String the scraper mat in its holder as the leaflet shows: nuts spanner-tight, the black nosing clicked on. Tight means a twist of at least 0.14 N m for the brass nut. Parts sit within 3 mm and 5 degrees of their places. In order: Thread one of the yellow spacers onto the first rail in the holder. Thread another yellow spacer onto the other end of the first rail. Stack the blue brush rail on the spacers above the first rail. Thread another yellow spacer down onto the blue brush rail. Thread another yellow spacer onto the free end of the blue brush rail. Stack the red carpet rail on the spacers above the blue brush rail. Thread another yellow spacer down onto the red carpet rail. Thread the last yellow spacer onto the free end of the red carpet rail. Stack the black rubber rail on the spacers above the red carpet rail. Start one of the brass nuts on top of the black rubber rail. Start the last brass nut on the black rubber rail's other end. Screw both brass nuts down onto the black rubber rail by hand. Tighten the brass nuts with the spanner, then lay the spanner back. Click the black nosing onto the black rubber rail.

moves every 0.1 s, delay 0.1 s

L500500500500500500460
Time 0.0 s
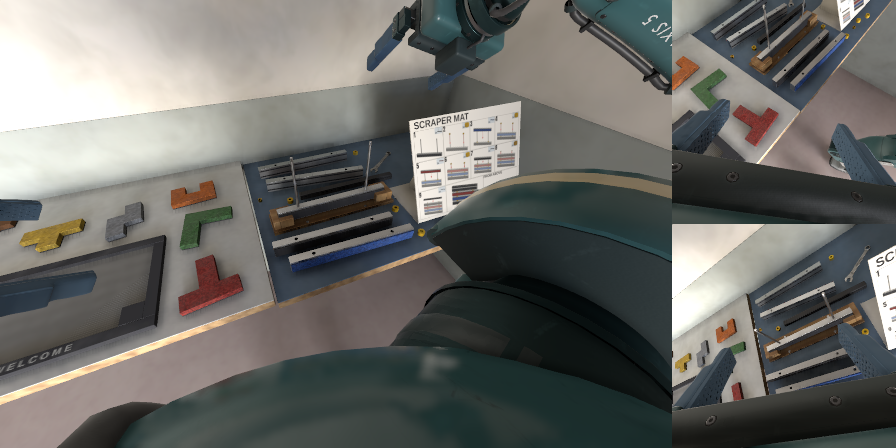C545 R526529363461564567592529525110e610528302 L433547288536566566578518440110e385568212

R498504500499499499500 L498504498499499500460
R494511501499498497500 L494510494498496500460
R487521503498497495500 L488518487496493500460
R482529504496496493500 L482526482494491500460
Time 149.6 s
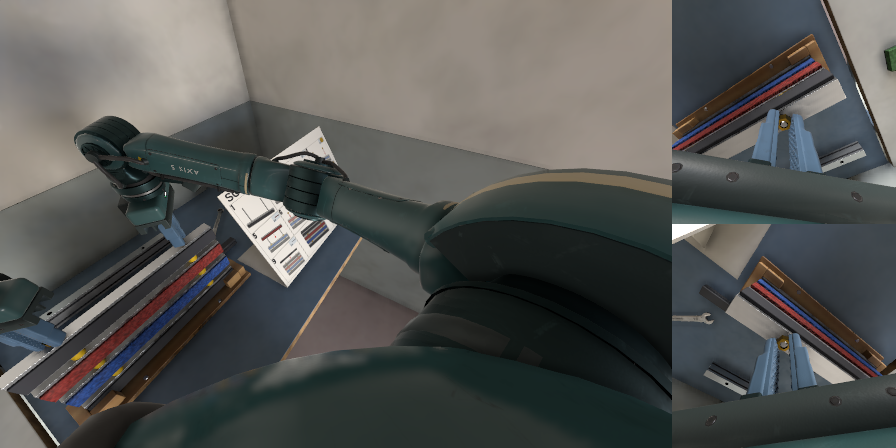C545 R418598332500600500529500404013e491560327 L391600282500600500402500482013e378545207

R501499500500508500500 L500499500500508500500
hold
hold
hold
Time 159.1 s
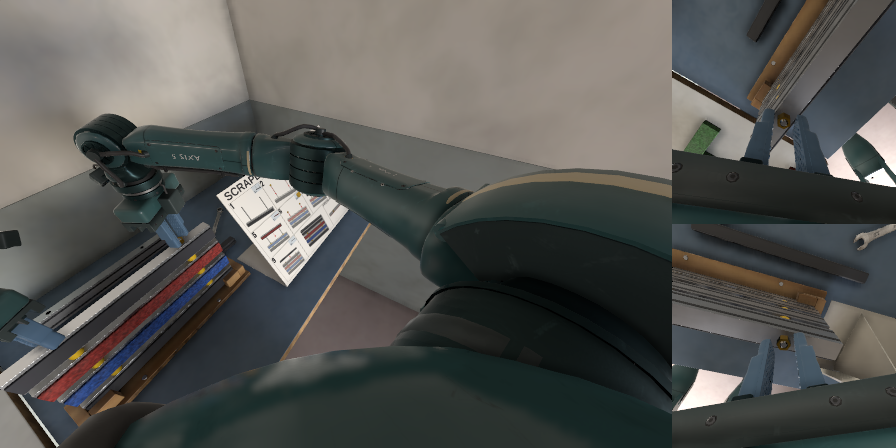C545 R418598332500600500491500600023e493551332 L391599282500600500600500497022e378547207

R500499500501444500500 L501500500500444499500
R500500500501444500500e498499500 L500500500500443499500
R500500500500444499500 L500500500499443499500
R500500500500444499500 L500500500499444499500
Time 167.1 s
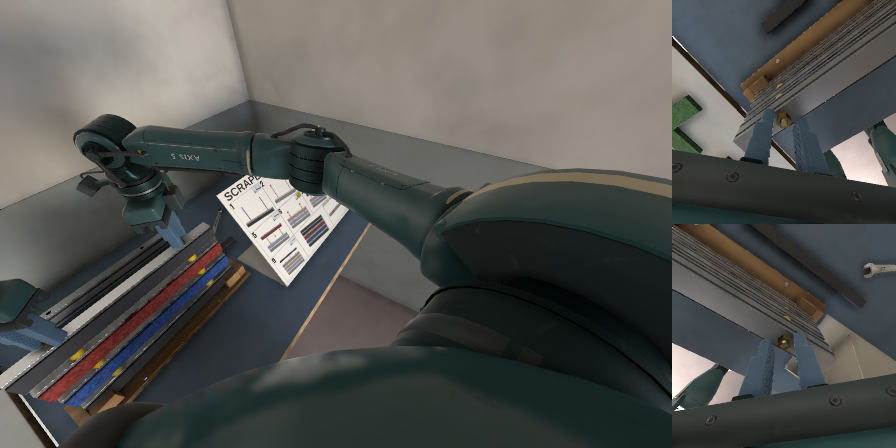C545 R418598332500600500451500587023e493550332 L391599282500600500592500538022e378547207

R500500500500444500500 L500500500500444499500
R500500500501444500500 L500500500500444499500
R500500500501444500500 L500500500499444500500
R500500500500444500500 L500500500499444500500
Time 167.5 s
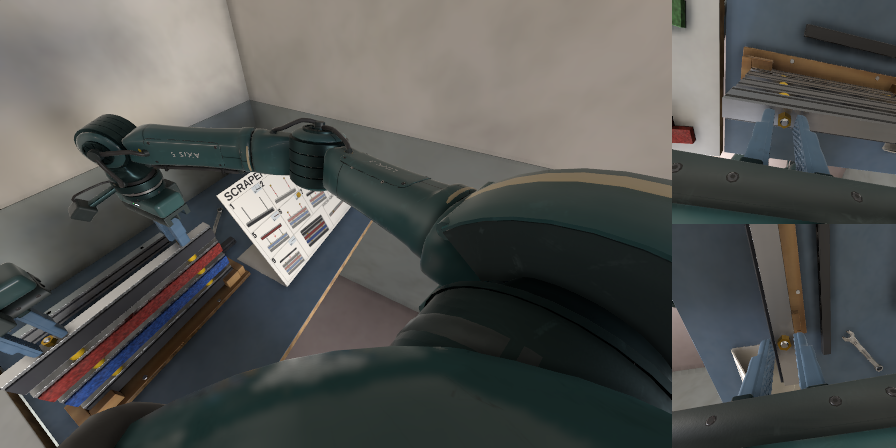C545 R418598332500600500405500532023e493548332 L391599282500600500543500590022e378548207

R500499500500445500500 L500500500500445499500
R500500500501454499500 L500500499500454499500
R500500500501465499500 L500500499499465499500
R500500500500476500500 L500500500499476500500e500498502
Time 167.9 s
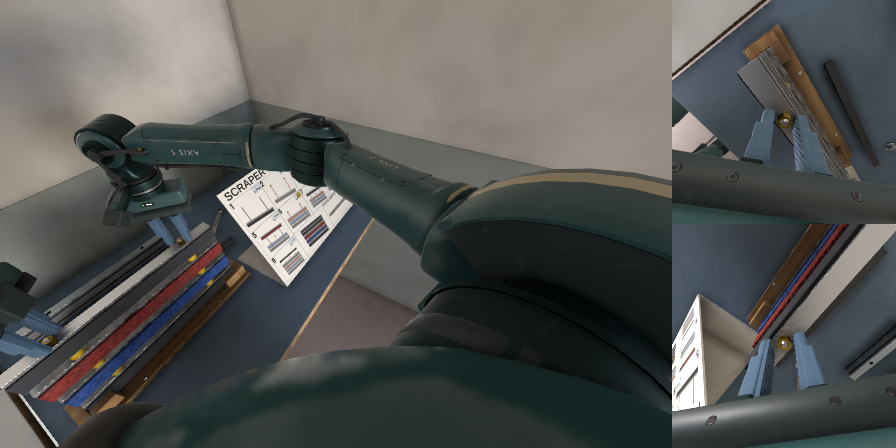C545 R418598332500600500410500457023e493546332 L391599282500600500467500595022e379549207

R500500500500484500500 L500500501500484500500
R500500500500492500500 L501500501500492500500
hold
hold
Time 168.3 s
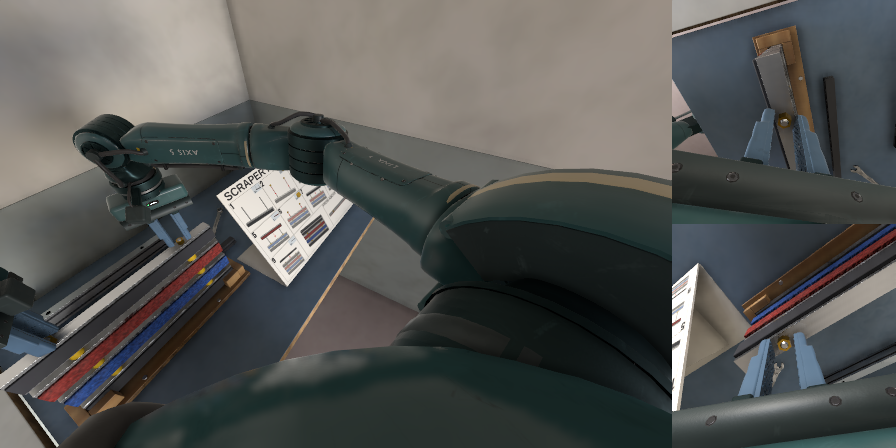C545 R418598332500600500425500434023e493546332 L391599282500600500443500582022e379549207

R500500500500500500489 L500500500500500500489
hold
hold
hold
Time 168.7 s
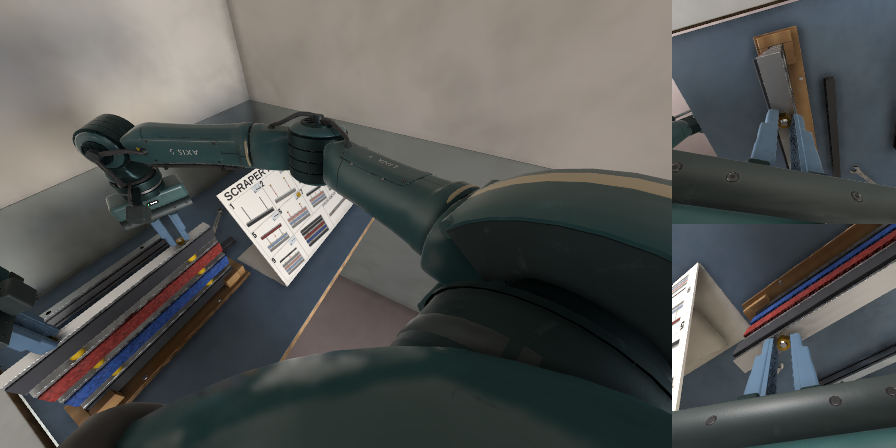C545 R418598332500600500425500434013e493546332 L391599282500600500443500582013e379549207

R500500500500500500497
hold
R500500500500500500496
R500500500500500500508
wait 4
R500500500500517500500 L500500499500517500500
R500500500500535500500e500505499 L500500499501535500500
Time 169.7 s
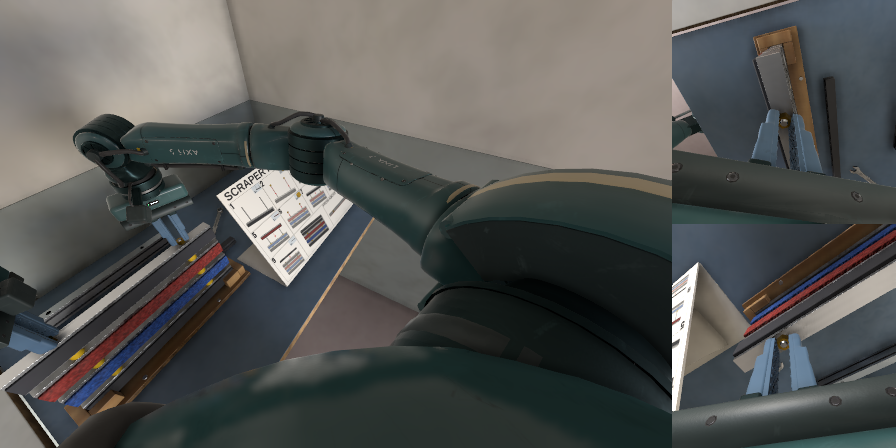C545 R418598332500600500419500442013e493546332 L391599282500600500452500587013e379549207

R500500499499546500500 L500500500501546500500
R500500499499552500500 L500500500500553501500
R500500500500555500500 L500500500500556501500
R500500500500495500500 L500500500500495500497
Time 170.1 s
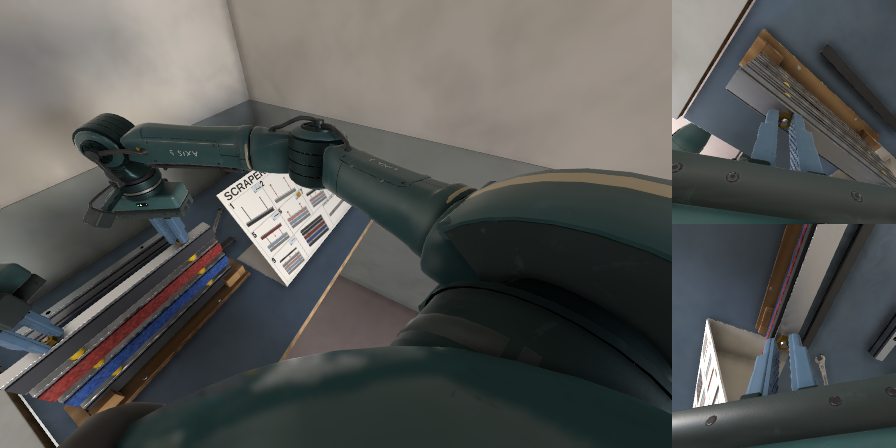C545 R418598332500600500401500513013e493548332 L391599282500600500524500597015e378548207

L500500500500471499505
hold
hold
L500500500500501500507
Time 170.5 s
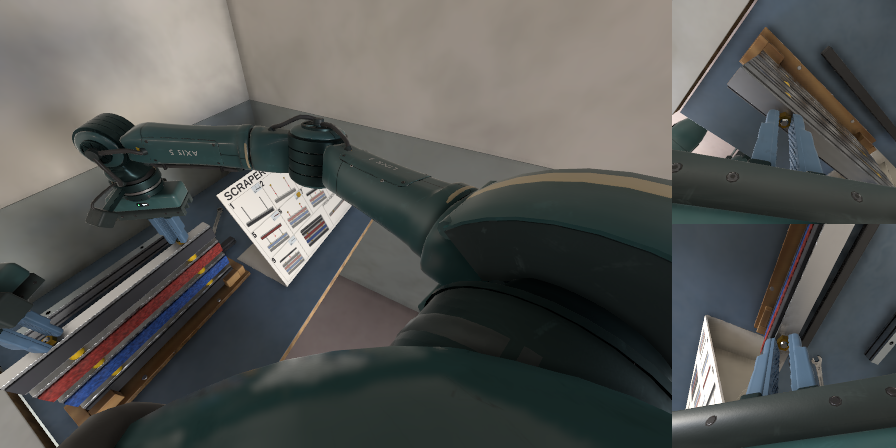C545 R418597332500600500401500487012e493547332 L391599282501600500498500600013e378549207

R500501500500502500500 L500500500500501500513
R500501500500514500500
R500501500500529500500
R500501500500542500500
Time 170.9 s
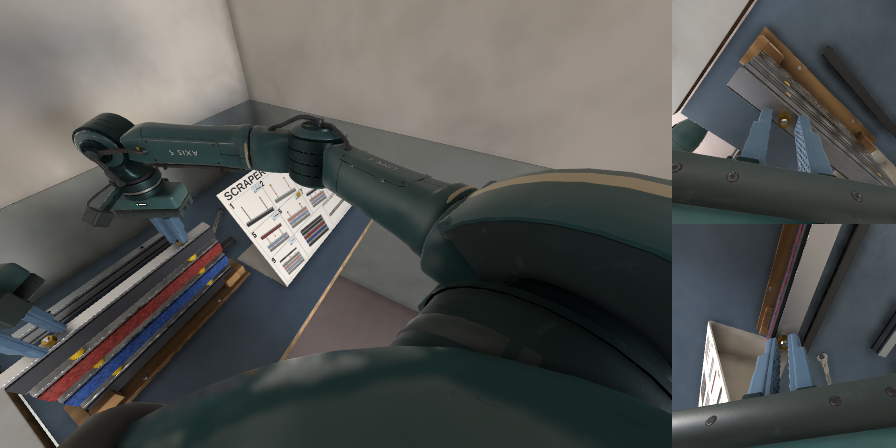C545 R418597332500600500400500509011e493547332 L391599282501600500499500600026e378549207

R500501499500550500500
R500501499500554500500
R500501499500554500500
R499501500500554500500
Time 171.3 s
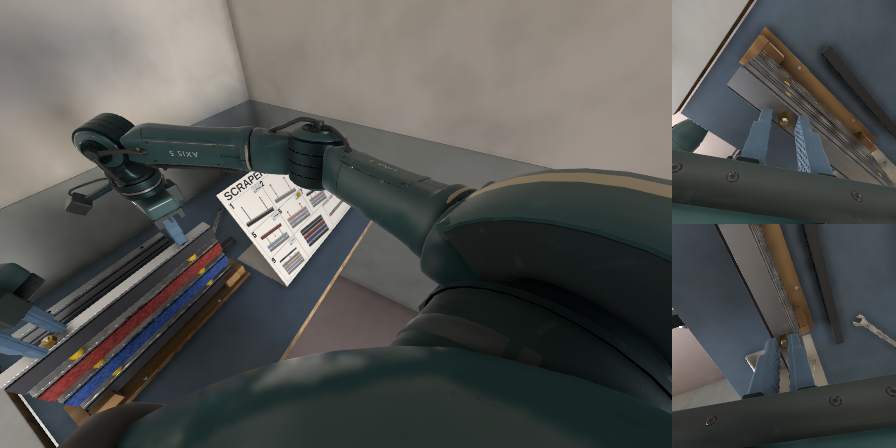C545 R418597332501600500435500576011e493548332 L391599282501600500499500600026e378549207

R499501500500554501500e499506499
R499501500500554501500
R500501500499554500500
R500501500499554500500
